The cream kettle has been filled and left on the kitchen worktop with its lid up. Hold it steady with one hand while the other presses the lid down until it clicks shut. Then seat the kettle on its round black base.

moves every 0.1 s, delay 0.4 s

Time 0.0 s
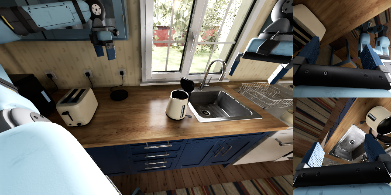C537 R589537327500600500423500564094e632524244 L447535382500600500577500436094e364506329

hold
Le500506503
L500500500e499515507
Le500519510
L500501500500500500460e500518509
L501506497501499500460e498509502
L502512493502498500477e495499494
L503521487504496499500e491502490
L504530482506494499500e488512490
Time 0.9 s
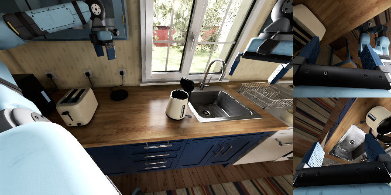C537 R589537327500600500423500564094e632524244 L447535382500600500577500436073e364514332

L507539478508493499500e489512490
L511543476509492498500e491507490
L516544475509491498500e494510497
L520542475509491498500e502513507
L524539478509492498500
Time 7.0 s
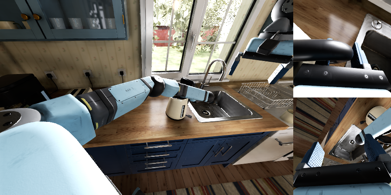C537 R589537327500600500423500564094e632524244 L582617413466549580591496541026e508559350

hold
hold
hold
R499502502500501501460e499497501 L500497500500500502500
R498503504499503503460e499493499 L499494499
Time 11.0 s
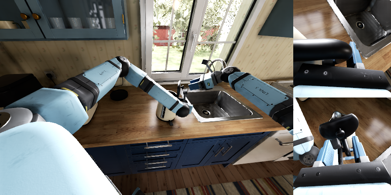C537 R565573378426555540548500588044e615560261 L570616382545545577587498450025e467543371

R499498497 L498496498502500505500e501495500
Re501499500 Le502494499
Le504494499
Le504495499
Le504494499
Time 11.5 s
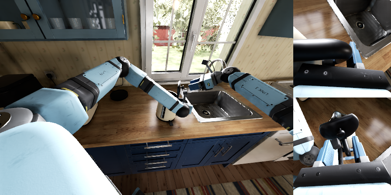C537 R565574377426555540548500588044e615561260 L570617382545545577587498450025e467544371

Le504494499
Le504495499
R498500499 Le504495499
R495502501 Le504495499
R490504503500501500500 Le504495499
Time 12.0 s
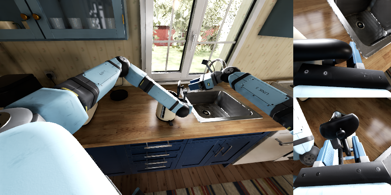C537 R565574377426555540548500588044e615560260 L570617382545545577587498450025e467543371

R484506506 Le504495499
R482507507 Le504495499
R484508506 Le504495499
R487507505 Le504495499
R492505503 Le504496499
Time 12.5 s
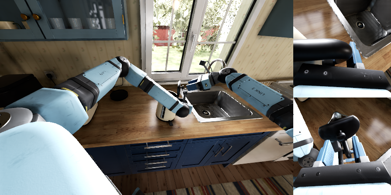C537 R561576379427555541548500587044e612561262 L570617382545545577587498450025e467543371

R495502501 Le504496499
Le504496499
Le504495499
R500499498500500500477 Le504495499
Le504494499
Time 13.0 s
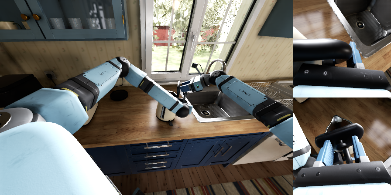C537 R555580382427555540548500587044e607562265 L570617382545545577587498450025e467544371

Le504494499
L499496498502500505500e504494499
R500499499501500500497 Le504495499
Le504495499
Le504494499
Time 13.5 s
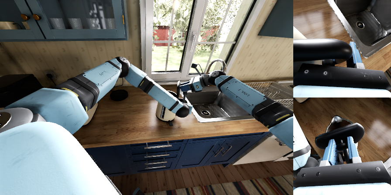C537 R555580382427555540548500588023e608562265 L570617382545545577587498450025e467543371

Le504494499
Le504495499
Le504495499
Le504494499
R499499499 Le504495499
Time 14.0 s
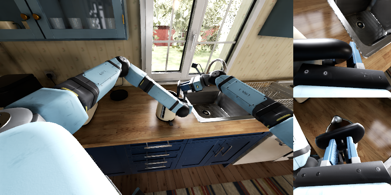C537 R555579382426554541548500588023e608562265 L570617382545546577587498450025e467543371

R495499500 Le504495499
R490499502 Le504494499
R483500505 Le504494499
R477502507 Le504494499
R474506507 Le504494499
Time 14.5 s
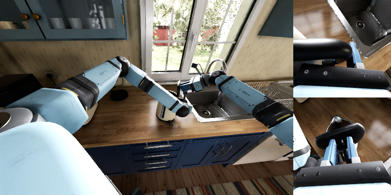C537 R554579382426554541548500588023e607562265 L570617382545546577587498450025e467543371

R476509507 Le504494499
R478513507 Le504494499
R480516506 Le504495499
R484517504 Le504495499
R487516503 Le504495499
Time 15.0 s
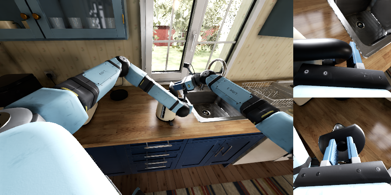C537 R543582386427554541548500587023e599563270 L570616382545546577587498450025e467543371

R491512501500500501500 Le504494499
R493508500 Le504494499
R495505499 Le505495499
R496503499 Le505495499
R497502499e498500501 Le506493498
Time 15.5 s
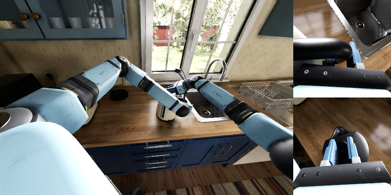C537 R535591389427555541549500587024e592566272 L569616382545546576587497450025e466543371

Re499503501 Le506493498
Le505494499
Le505494499
Re498500500 Le506492498
Le508491498
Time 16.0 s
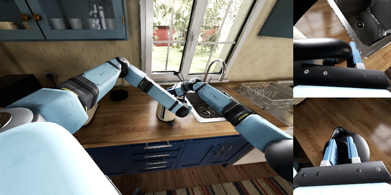C537 R535593390427554541549500587023e591567273 L569617383546546576587497450025e466544371

R498501499 Le505494499
Le504495499
Le505494499
Le506493499
Le506492498
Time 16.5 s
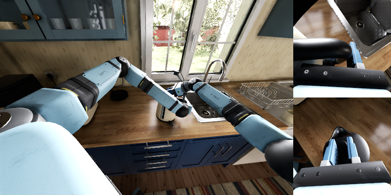C537 R535593390427554541549500587023e591567273 L569617383546546576587497450025e466544371

R498501499499500500514 Le506493499
R498500499499500500513e498499501 L500496498e506493499
R497499499500500500521e499502500 Le506493499
Le505495499
Le504494499
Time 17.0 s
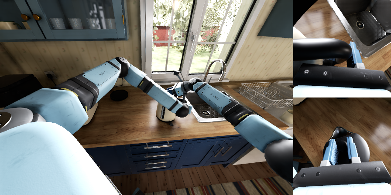C537 R535593390427554541549500587023e591567273 L569617382546546576587497450025e466544371

Le504493499
Le504494499
R500499499 Le504493499
Le504493499
Le504494499
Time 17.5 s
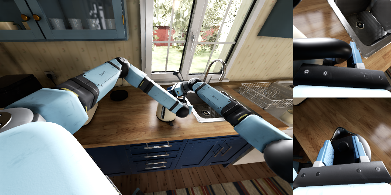C537 R534593389427554541549500587044e590568273 L570617382545545577587497450026e467544371

Le504494499
Le504494499
Le504494499
R500499499 Le504494499
R502494497 Le504494499
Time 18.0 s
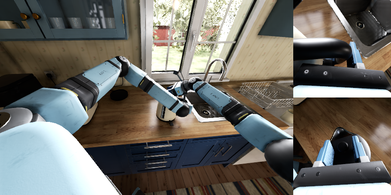C537 R534592389427554541549500587044e591567273 L570616382545545577587497450026e467543371

R506487495 Le504494499
R514478494 L497494499e499492500
R521471495 L494491501e496491501
R527467498 L489486506e490487502
R532467500 L483482510e483482503
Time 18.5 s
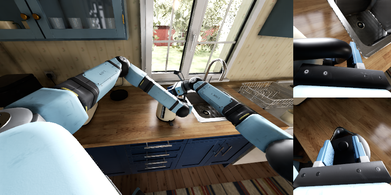C537 R535591389427555541549500587044e592566272 L570617382545545577587498450026e467543371

R534469502 L475479515e473480504
R532471503 L470475519e466480504
R524479502 L464476523e459481503
R515486501 L461479525502499504500e452494502
R507493500 L459483527502498504500e451499500
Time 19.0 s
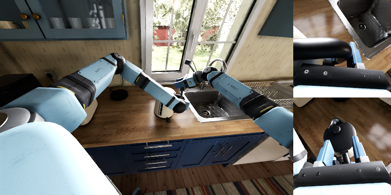C537 R551573389427555541549500587044e599557271 L562609388545545577587498450026e457538372

L458487528502497505500e457493497
L457490529503497505500e461491495
L457493528502497504500e461495494
L456495528502496504500
L455497528502496505500
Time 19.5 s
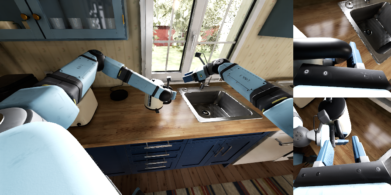C537 R559567390427555541549500587044e600553271 L541601402543546578588498452025e432535373

L456498528502496505500
L457496529502496504500
L456496529502496505500
L456495528502496505500e473501489
L456495528502496505500e476498489
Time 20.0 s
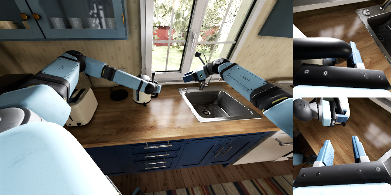C537 R559567390427555541549500587044e600553271 L517600419538545581591498458025e410537368

L456496528502496505500e478499489
L456496529502495505500e479500489
L457496528501496505500e482500490
L457497527501496505500e483499490
L458498526502496505500
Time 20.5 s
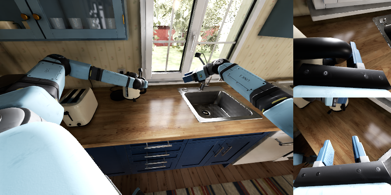C537 R559567390427555541549500587044e600553271 L493600436532545583594498465025e394539361

L462500524502497505500
L468502520501498505500
L474504515501498505500
L482503511
L489502506
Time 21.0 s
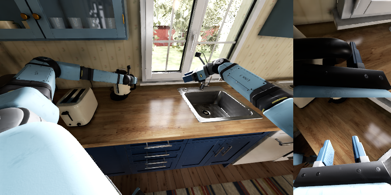C537 R559567390427555541549500587044e600553271 L470601452527545585596498471025e385541356

L494501501
L497498499
hold
hold
L501496497500500505500
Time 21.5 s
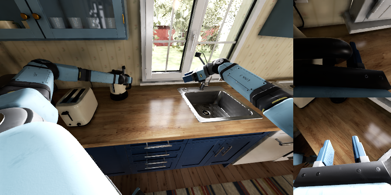C537 R559568390427555541549500587044e600553271 L461605459526544586596498473025e383543355

hold
L500496498
hold
hold
R501498498 L500495497
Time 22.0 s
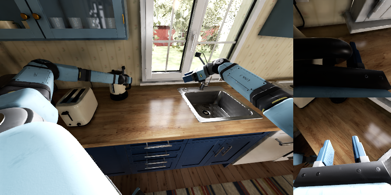C537 R559567390427555541549500587044e600553271 L461605459525545585596498473025e384542355

R502497498 L501495497
hold
hold
hold
R500499498 L500499497
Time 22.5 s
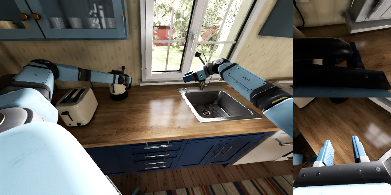C537 R560567390427555541549500587044e600553271 L461605459525545585596498473025e384542355

L500502497500500505500
L500506497500500504500
L499509497
L499510497
L500508497
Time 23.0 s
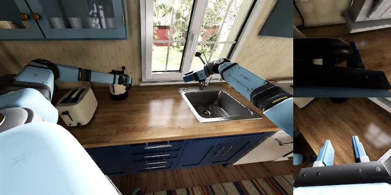C537 R560567390427555541549500587044e600553271 L461606459525546585596497473025e384543356

L500503497
L499500497
L499498498
hold
hold
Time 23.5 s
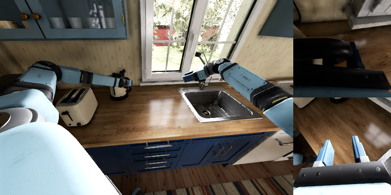C537 R560567390427555541549500587044e600553271 L461613458526546585596496473025e385545356

L500500499500500499525
hold
L499500498500500503500
hold
L500502499
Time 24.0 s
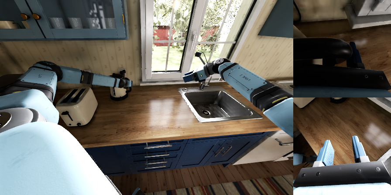C537 R560567390427555541549500587044e600553271 L461613459527545585596494473024e385545357

L499502495
L498500490
R500499499 L498499483
L498499476
L496495471
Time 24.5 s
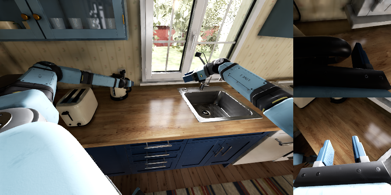C537 R559567390427554541549500587044e600553271 L460613458526546585596496473050e385545357

L496490468
L496484465
L496480463
L496479464
L497480467
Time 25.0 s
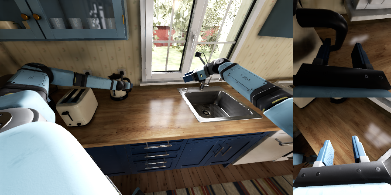C537 R560567390427554541549500587044e600553271 L459611444526546585596497473050e375545350

L497485475
L498491485
L500496493
hold
hold
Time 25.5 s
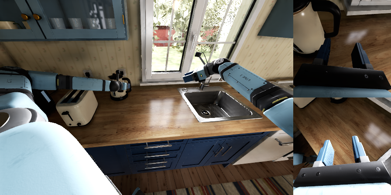C537 R559567390427554541549500587044e600553272 L457600426526546585596497473050e364545339

hold
hold
L500500500
L500501501
hold
L500501501
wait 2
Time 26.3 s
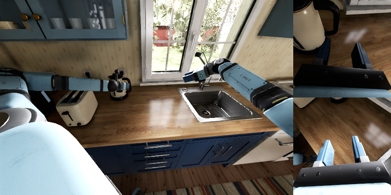C537 R559567390427554541549500587044e600553272 L457599424526546585596496473050e363545338

hold
hold
hold
hold
hold
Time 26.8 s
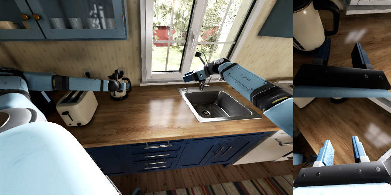C537 R560567390427554541549500587044e600553272 L457600424526546585596496473050e363545338

hold
hold
hold
hold
hold
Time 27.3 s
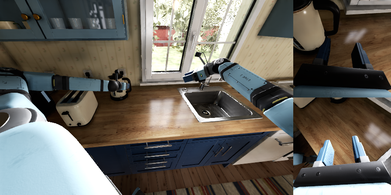C537 R560567390427554541549500587044e600553272 L457600424526546585596496473050e363545338

done
